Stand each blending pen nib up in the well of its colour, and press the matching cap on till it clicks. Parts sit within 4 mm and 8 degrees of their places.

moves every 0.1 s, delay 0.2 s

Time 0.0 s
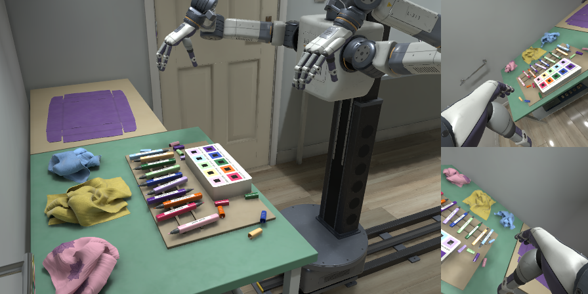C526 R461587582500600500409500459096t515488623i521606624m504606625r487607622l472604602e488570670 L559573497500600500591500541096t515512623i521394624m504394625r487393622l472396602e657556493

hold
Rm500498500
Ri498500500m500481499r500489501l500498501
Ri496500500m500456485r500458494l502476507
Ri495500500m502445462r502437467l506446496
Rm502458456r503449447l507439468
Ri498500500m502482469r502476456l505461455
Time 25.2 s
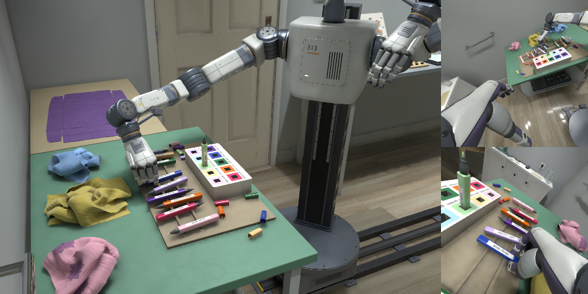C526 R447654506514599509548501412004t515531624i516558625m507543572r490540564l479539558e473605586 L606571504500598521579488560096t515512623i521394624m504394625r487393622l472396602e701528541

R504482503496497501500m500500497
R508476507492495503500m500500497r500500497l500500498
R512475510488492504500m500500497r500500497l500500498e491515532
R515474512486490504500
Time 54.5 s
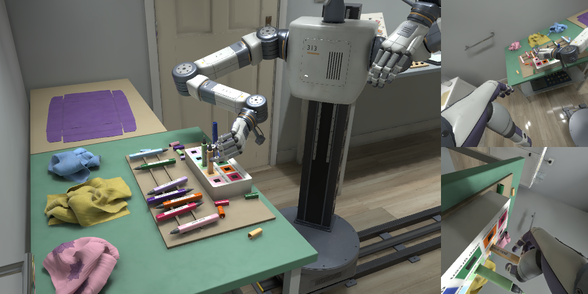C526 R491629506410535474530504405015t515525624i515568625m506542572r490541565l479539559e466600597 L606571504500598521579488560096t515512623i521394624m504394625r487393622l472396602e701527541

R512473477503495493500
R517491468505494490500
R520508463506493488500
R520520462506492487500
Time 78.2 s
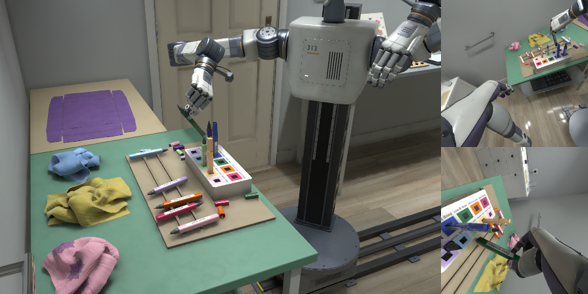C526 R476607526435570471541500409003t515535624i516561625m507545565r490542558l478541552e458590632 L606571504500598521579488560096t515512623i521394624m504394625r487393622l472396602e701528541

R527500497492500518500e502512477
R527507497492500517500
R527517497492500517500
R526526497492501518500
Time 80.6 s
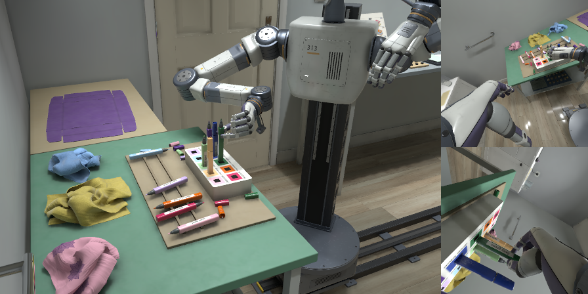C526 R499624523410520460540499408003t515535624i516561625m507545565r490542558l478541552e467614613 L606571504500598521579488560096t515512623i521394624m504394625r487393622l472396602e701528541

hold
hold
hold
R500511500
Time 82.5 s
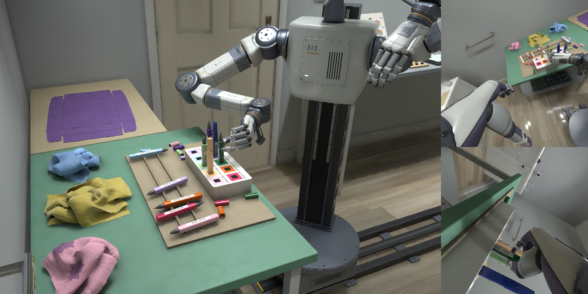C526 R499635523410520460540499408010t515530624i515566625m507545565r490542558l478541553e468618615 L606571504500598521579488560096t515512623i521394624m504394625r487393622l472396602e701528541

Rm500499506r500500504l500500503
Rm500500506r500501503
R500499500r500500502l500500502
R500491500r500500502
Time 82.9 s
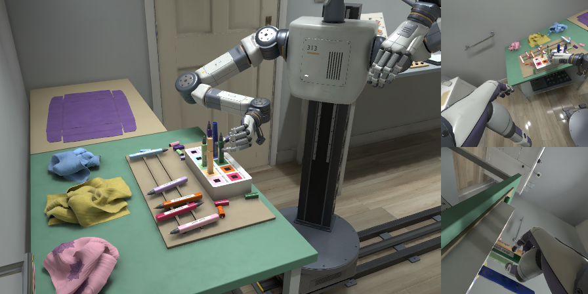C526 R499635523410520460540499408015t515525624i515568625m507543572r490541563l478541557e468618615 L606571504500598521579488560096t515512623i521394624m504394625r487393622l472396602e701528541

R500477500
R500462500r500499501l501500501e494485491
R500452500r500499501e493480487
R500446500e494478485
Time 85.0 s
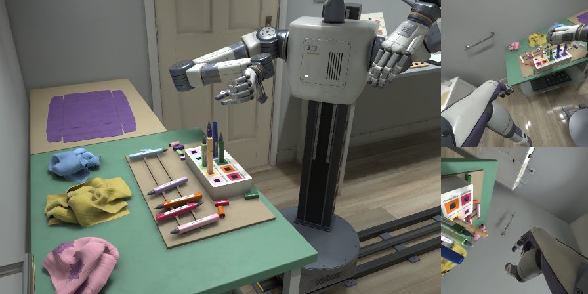C526 R499596523410520460540499408015t515525624i515568625m507543574r490540566l478539559e464602605 L606571504500598521579488560096t515512623i521394624m504394625r487393622l472396602e702528542

R501500499 B500500538
B500500550
B501500560
B501500569
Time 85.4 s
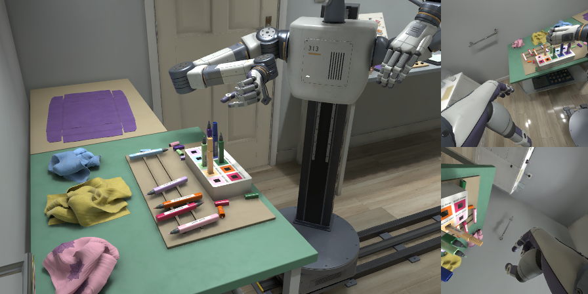C526 R507596515414520453548498412015t515525624i515568625m507543574r490540566l478539559e466602591 L616571505498598520574488566096t515512623i521394624m504394625r487393622l472396602e709528552

B500500574
B500500578
B500500579
B500500577
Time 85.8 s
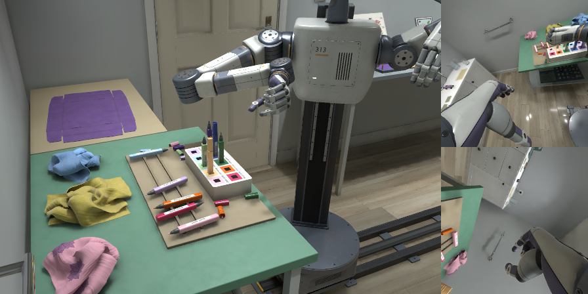C526 R530596498425520437564499424015t515525624i515568625m507543574r490540566l478539559e475602563 L639571510494598520559488580096t515512623i521394624m504394625r487393622l472396602e721528576

B500500572
B500500565
B500500557
B500500547
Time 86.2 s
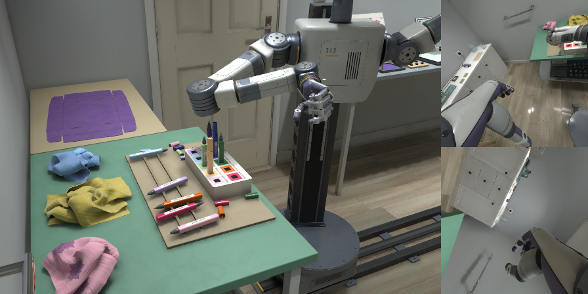C526 R559596486441520422580499439015t515525624i515568625m507543574r490540566l478539559e490602538 L662571521489598518540488591096t515512623i521394624m504394625r487393622l472396602e727528603

B500500534
B500500521
B500500508
hold
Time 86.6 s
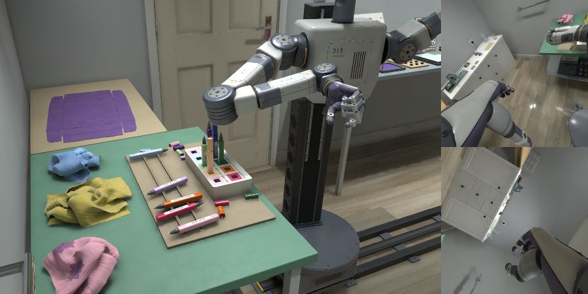C526 R576596482451520415587499450015t515525624i515568625m507543574r490540566l478539559e500602526 L674571530487598516528488595096t515512623i521394624m504394625r487393622l472396602e728528617

hold
hold
hold
R489504495503501497500 L489500498500504502500
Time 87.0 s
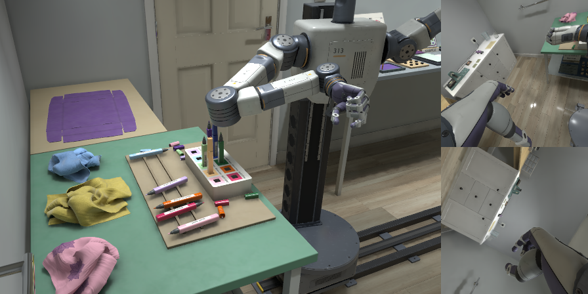C526 R577596481452520415587498451015t515525624i515568625m507543574r490540566l478539559e500602526 L674571530488598516528488595096t515512623i521394624m504394625r487393622l472396602e728528617

R475509490506502494500 L475500496501509504500
R460514485510504490500 L461500494501514506500
R452517482512504488500 L453499493501516508500
R449518481513505487500 L450499493501517509500
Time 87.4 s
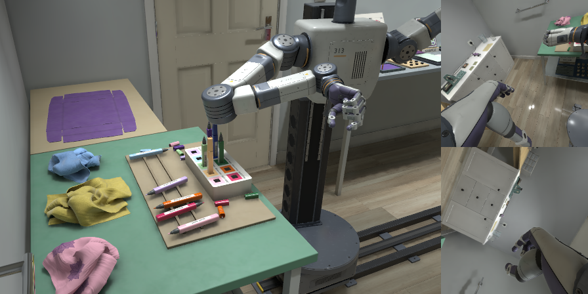C526 R571599479451527417586497449015t515525624i515568625m507543574r490540566l478539559e491600533 L668571529485597518536488592096t515512623i521394624m504394625r487393622l472396602e727526611

R449519482514505487500 L452500493501517508500e495503459
R450520483514505486500 L459500494501515507500e499510460
R451520483514505486500 L469500495501512506500e500512467
R452519484514505486500 L482500497500507504500e500508482
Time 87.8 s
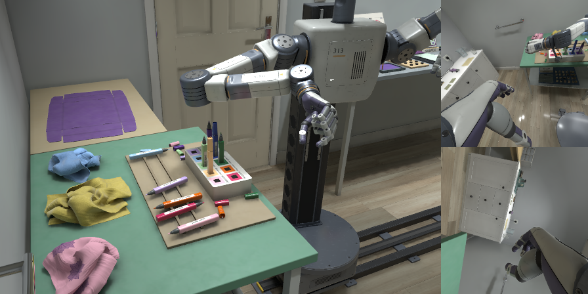C526 R550608472453551428581492442015t515525624i515568625m507543574r490540566l478539559e475590552 L647571527480595524559492581096t515512623i521394624m504394625r487393622l472396602e725526595

R453519486514505486500
R454520487514505486500 L500500501500500501500
R456520487514505486500
R457521487515505486500
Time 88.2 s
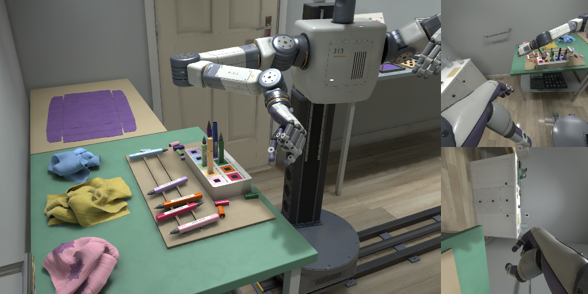C526 R530617466461573444574489434015t515525624i515568625m507543574r490540566l478539559e469581564 L641571526478594526566494575096t515512623i521394624m504394625r487393622l472396602e724528591

R457522487515505486500 L500500499
R459522488514505486500
R460522489514505486500
R461522490514505486500
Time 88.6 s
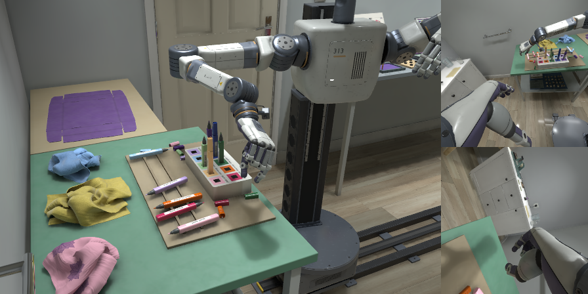C526 R513626461474589463567489426015t515525624i515568625m507543574r490540566l478539559e468579567 L641571526478594526566494575096t515512623i521394624m504394625r487393622l472396602e725528591

R461522490515505486500
R462522489515505486500
R463522489514505486500
R464522489514505486500e513518474
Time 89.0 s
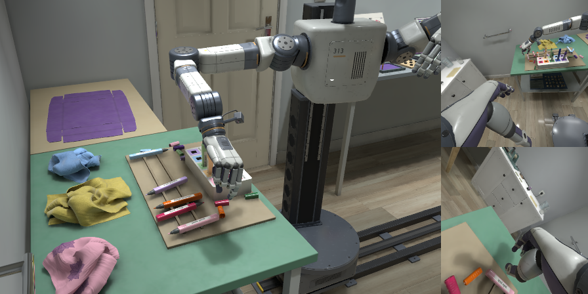C526 R497636458490598484559493420015t515525624i515568625m507543574r490540566l478539559e469584562 L641571526478594526565494575096t515512623i521394624m504394625r487393622l472396602e724528591

R466522490513505487500e516518469
R472519491511504490500
R479517494508503493500
R488510497505502496500
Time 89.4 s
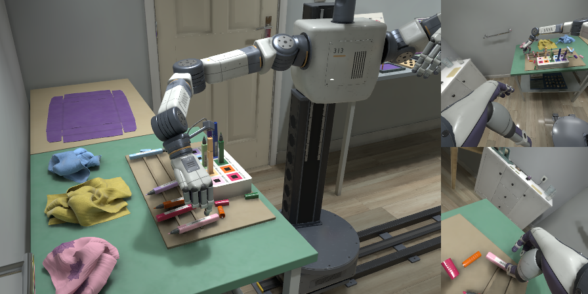C526 R483645454510599503553498415015t515525624i515568625m507543574r490540566l478539559e476591550 L641571526478594526565494575096t515512623i521394624m504394625r487393622l472396602e725528591

hold
hold
hold
hold
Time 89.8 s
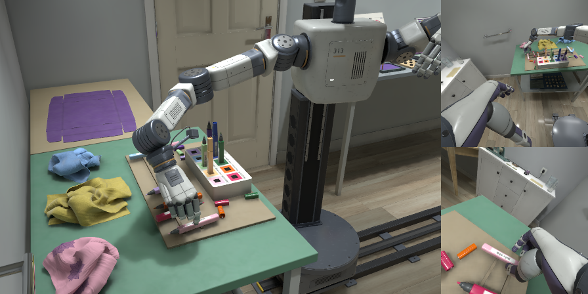C526 R480648453515598509551500414015t515525624i515568625m507543574r490540566l478539559e479593546 L641571526478594526565494575096t515512623i521394624m504394625r487393622l472396602e725528591

hold
R499508500t500505500i500495500
R499515500500501500500
R500517500t500505500i500495500
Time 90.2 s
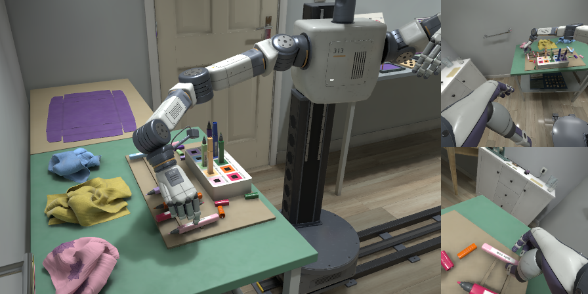C526 R479649453515598509551500414014t515526624i516567625m507543574r490540566l478539559e479594546 L641571526478594526565494575096t515512623i521394624m504394625r487393622l472396602e725528591

R500512499t500504500i500495500
Rt500504500i500495500
Rt499504500i500495500
Rt500501500i500498500
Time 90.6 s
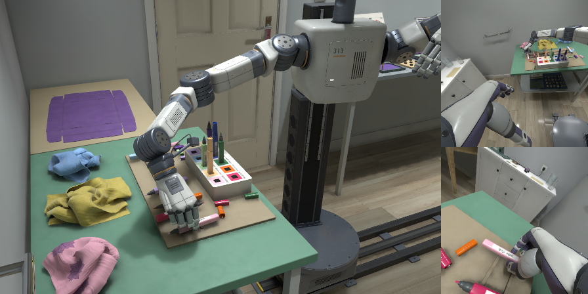C526 R479654453515598509550500414005t515532624i516561626m507543574r490540566l478539559e480596545 L641571526478594526565494575096t515512623i521394624m504394625r487393622l472396602e725528591

Rt500505498i501494498m500500499r500500499l501500499
Rt501507497i501492497m500500497r500500497l501500497
R500499501500500501500t501509498i501491498
R501492502499500502500i501492498m500500497r500500497
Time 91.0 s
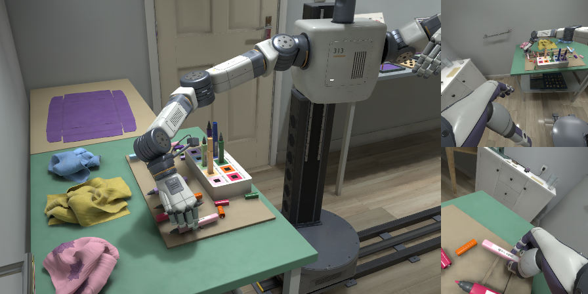C526 R479654453515598509550500414004t515532624i516559625m507544573r490540565l479539558e480596545 L641571526478594526565494575096t515512623i521394624m504394625r487393622l472396602e725528591

R502484505497500505500m500500497r500500497l500500498
R504478510495501509500m500500497l500500498
R507477515494501513500m500500497r500500497l500500498
R509479518492501515500m500500497l500501498
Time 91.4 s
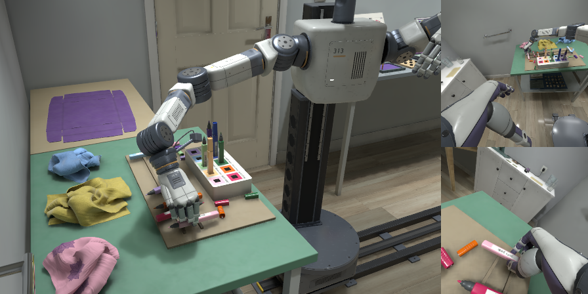C526 R480649455508600505550501413004t515533625i516559626m507544569r491540561l479539555e475591551 L641571526478594526565494575096t515512623i521394624m504394625r487393622l472396602e725528591

R510482519491501516500
R511485519492501516500m500501498r499501499l500501499
R511486519492501516500
R511487519492500517500
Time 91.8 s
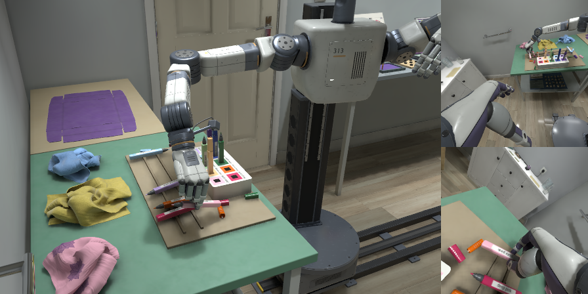C526 R482642461488599495548502412004t515533625i516559626m507544566r491540559l479540553e469583563 L641571526478594526566494575096t515512623i521394624m504394625r487393622l472396602e725528591

R510487519492500517500m500500499r500501499l500501499
R510486519491501517500
R510487519491501517500
R510487518492501517500
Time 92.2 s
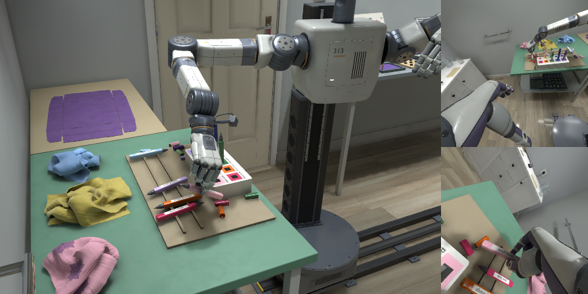C526 R486635470461591482547503412004t515533625i516559626m507545565r490541558l478541552e466572575 L641571526478594526566494575096t515512623i521394624m504394625r487393622l472396602e724528591

R509487518492501517500
R508487518491501517500
R508488518491501517500
R509490518491501517500
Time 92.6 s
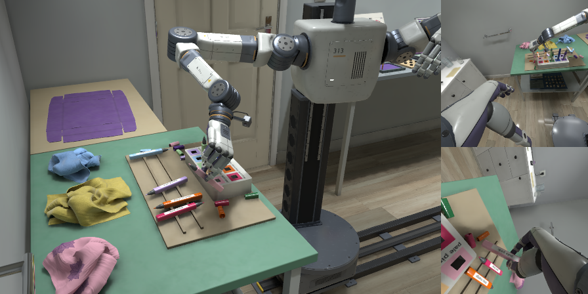C526 R489629477441576473545503411004t515533625i516559626m507545565r490541558l478542552e466568580 L641571526478594526566494575096t515512623i521394624m504394625r487393622l472396602e724528591

R509492518492501517500
R508494517492501517500
R508496518491502518500
R508498518491502517500
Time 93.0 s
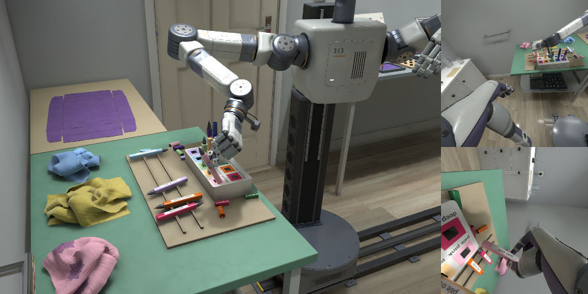C526 R492625483426559466543502410004t515533625i516559626m507545565r490541558l478542552e466567581 L641571526478594526566494575096t515512623i521394624m504394625r487393622l472396602e724528591

R509500517492501517500
R508503517492501517500
R507505515492501516500
R505508512494501512500
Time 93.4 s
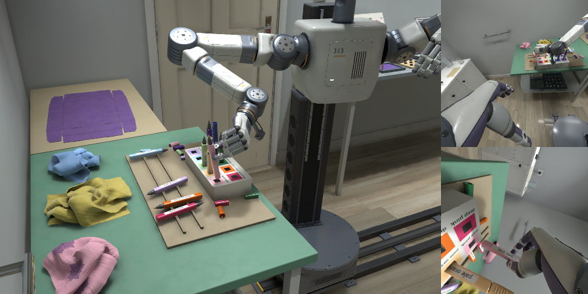C526 R495624492413531461541501409004t515533625i516559626m507545565r490541558l478542552e466571576 L641571526478594526565494575096t515512623i521394624m504394625r487393622l472396602e725528591

R503510508496501508500
R502508504
hold
hold
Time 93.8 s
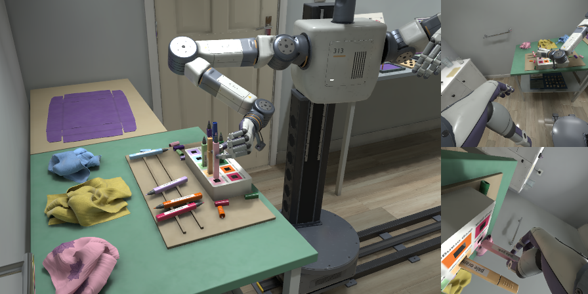C526 R496626495410518461540500408004t515533625i516559626m507545565r490541558l478542552e466577571 L641571526478594526565494575096t515512623i521394624m504394625r487393622l472396602e725528591

hold
hold
hold
R499499500
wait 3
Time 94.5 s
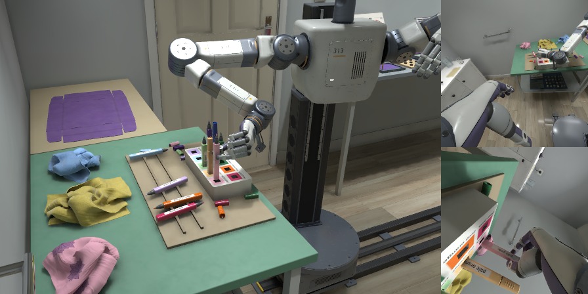C526 R496626495410518461540500408004t515533625i516559626m507545565r490541558l478542552e466577571 L641571526478594526565494575096t515512623i521394624m504394625r487393622l472396602e725528591

R501501499500499500500
R502503499499499499500
R502506500
R501507500
R500505500
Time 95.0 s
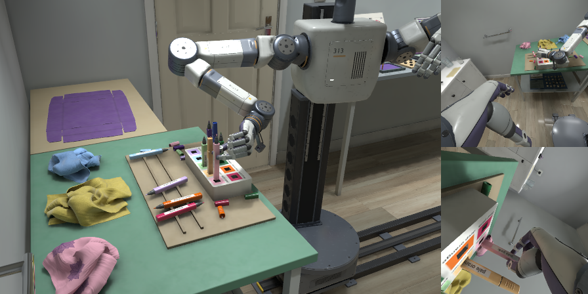C526 R497627495410518460541499409004t515533625i516559626m507545565r490541558l478542552e467578571 L641571526478594526565494575096t515512623i521394624m504394625r487393622l472396602e725528591

hold
R500501500
hold
hold
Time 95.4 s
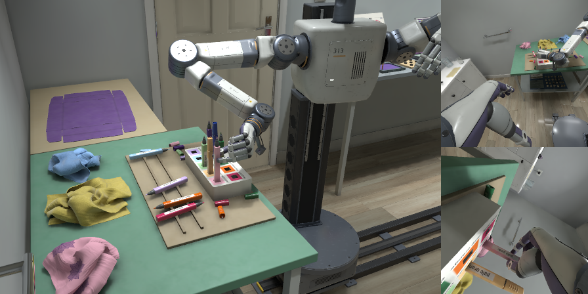C526 R497629495410518460541499409004t515533625i516559626m507545565r490541558l478542552e467578571 L641571526478594526565494575096t515512623i521394624m504394625r487393622l472396602e725528591

R500511500
R500522500
R500523500
R499516500
R500509500
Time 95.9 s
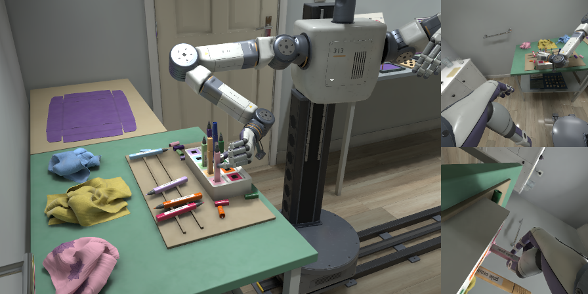C526 R497635495410518460541499409004t515533625i516559626m507545565r490541558l478542552e467582568 L641571526478594526565494575096t515512623i521394624m504394625r487393622l472396602e725528591

R500503500
hold
hold
Rt501504499i501496499
R500500500t501500500i500499500
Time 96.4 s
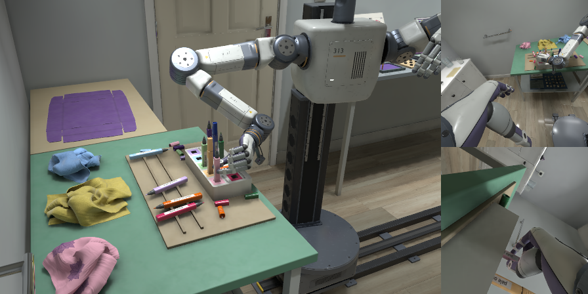C526 R497638495410518460541499409004t515533625i516559626m507545565r490541558l478542552e468584568 L641571526478594526565494575096t515512623i521394624m504394625r487393622l472396602e725528591

Rt500498500i500502500
Rt499496500i499504500
Rt499491499i499510499m500500502r500500502l500500502
Rt500493499m500499505r500498503l501498503
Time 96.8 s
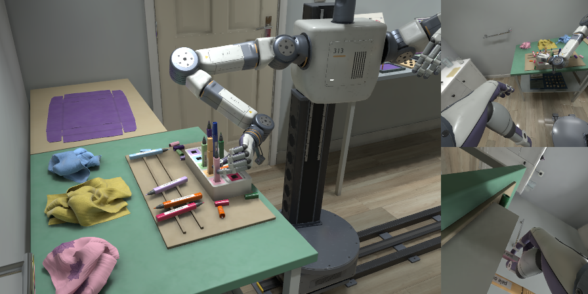C526 R497638495410518460541499409008t515530625i516561626m507545565r490541558l478542552e468584568 L641571526478594526565494575096t515512623i521394624m504394625r487393622l472396602e725528591

Rt500497500i500505500m500500504r500499506l500499502
Rm499499506l501498503
Ri500499500m499500505l501498503
Rm500499504r500500502
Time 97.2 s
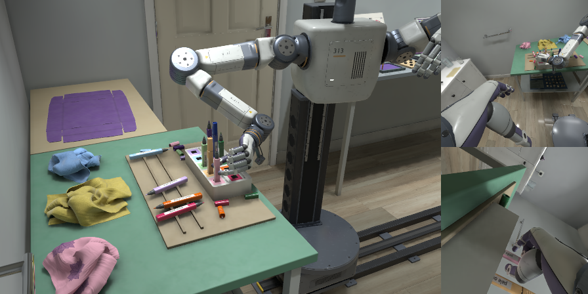C526 R497638495410518460541499409017t515524624i515569626m507544569r490540563l478540555e468584568 L641571526478594526565494575096t515512623i521394624m504394625r487393622l472396602e725528591

R500492500m500500502r500500502l500500502
R500477500
R500462500r500500501l500500501
R500451500m500500501l500500501
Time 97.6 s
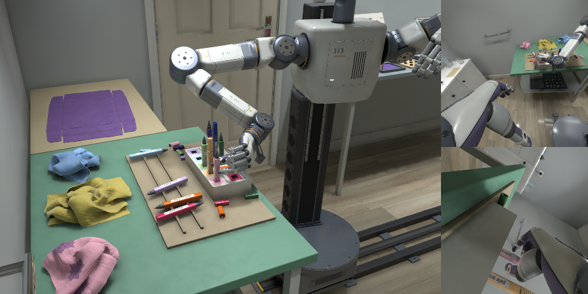C526 R497634495410518460541499409016t515525625i515569625m506543573r490540565l479539558e467581569 L641571526478594526565494575096t515512623i521394624m504394625r487393622l472396602e725528591

R500451500
R500460500e497482517
R500476499
hold
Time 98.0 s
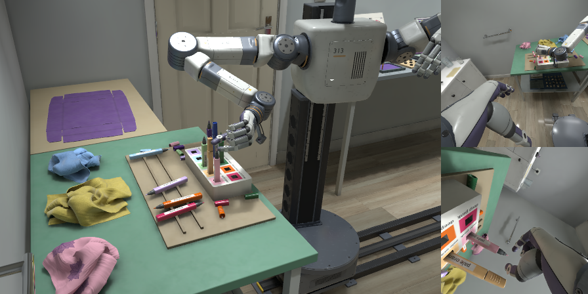C526 R497615495410518460541499409016t515525625i515569625m506543574r490540566l478539559e466571576 L641571526478594526565494575096t515512623i521394624m504394625r487393622l472396602e725528591

hold
hold
hold
R499498500
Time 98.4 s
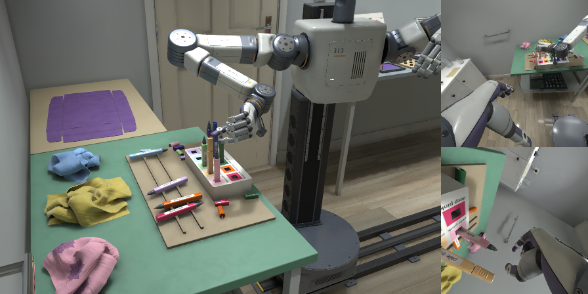C526 R497613495410518460541499409016t515525625i515569625m506543574r490540566l478539559e466571577 L641571526478594526565494575096t515512623i521394624m504394625r487393622l472396602e725528591

R499497499
hold
hold
hold
R500498500 L500498500
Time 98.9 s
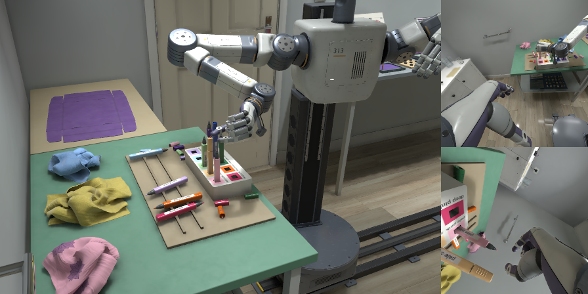C526 R497612494410518460541499409016t515525625i515569625m506543574r490540566l478539559e466571577 L641571526478594526565494575096t515512623i521394624m504394625r487393622l472396602e725528591

R500492500e500492501 L500492500e500493500
R500484500e500484501 L500484500e500484500
R500476500e500477501 L500476500e500478500
R500473500e500476502 L500474500e499477501
R500476500e500478502 L500476500e499479501
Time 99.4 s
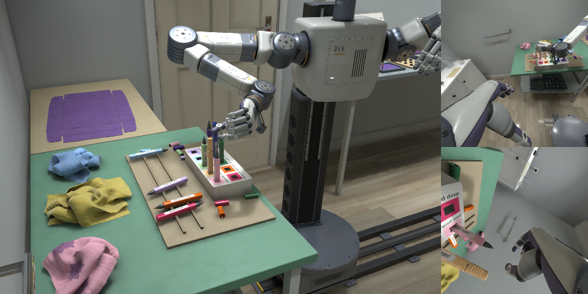C526 R497608494410518460541499409016t515525625i515569625m506543574r490540566l478539559e466565577 L641566526478594526565494575096t515512623i521394624m504394625r487393622l472396602e724523591

R500481500e500481501 L500481500e500480500
R500481500e500481500 L500481500e501480500
R500479500e500479500 L500479500e501479500
R501479500e500478500 L500479500e500479500
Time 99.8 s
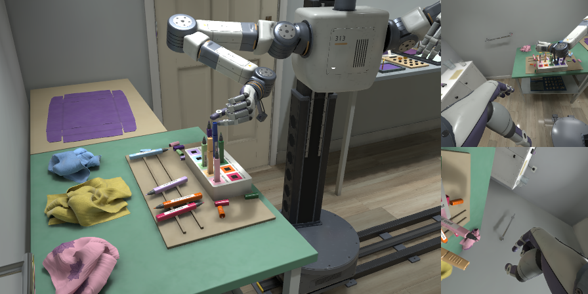C526 R496598494410518460541499409016t515525625i515569625m506543574r490540566l478539559e466556578 L641557526478594526566494575096t515512623i521394624m504394625r487393622l472396602e724514591

R501483500e500480499 L500483500e501480500
R500490500e500485498 L500490500e501484499
hold
hold
